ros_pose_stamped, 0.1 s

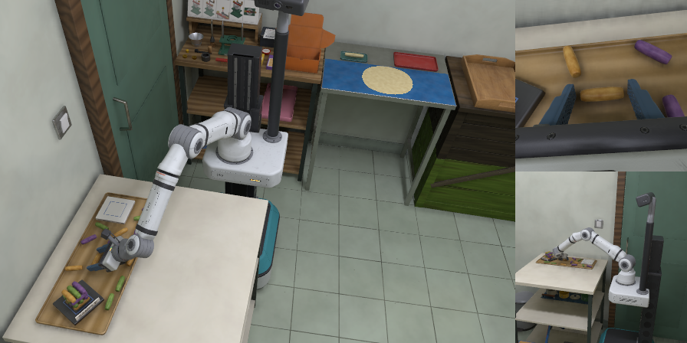R 696 -363 857, -3 -81 -59, -100 3 1, 66. Base. Camera 1472 269 2180, -70 -8 -71, -16 99 5
pose: {position: {x: 0.6964, y: -0.3629, z: 0.8566}, orientation: {x: 0.623, y: -0.638, z: 0.314, w: 0.326}}
gripper: {position: 0.0656}
base: {forward: 0.0000, left: 0.0000, turn_left: 0.000}

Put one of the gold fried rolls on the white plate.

pose: {position: {x: 0.6959, y: -0.3635, z: 0.8537}, orientation: {x: 0.622, y: -0.639, z: 0.313, w: 0.326}}
gripper: {position: 0.0521}
base: {forward: -0.0001, left: 0.0000, turn_left: 0.001}
